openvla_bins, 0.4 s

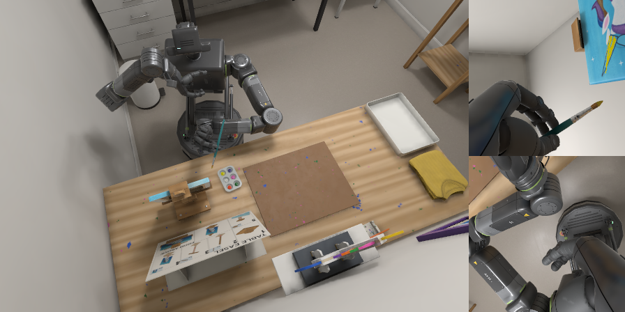R -127 -288 1010, 82 -29 49, -22 64 74, 72, tips 15 3 124, 24 90 126, 6 90 125, -10 41 66, -21 40 59. L -68 -30 924, 70 38 -61, 67 -6 74, 4, tips 15 -37 125, 23 -56 125, 6 -56 125, -10 -43 56, -22 -42 51. Base. Camera 1145, -1 -43 -90

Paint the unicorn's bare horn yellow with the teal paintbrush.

128 128 128 128 128 128 193 128 128 128 128 128 128 128 128 128 128 128 128 128 128 128 141 135 142 157 108 119 0 127 128 128 128 128 128 128 127 128 128 128 128 128 128 128 128 128 128
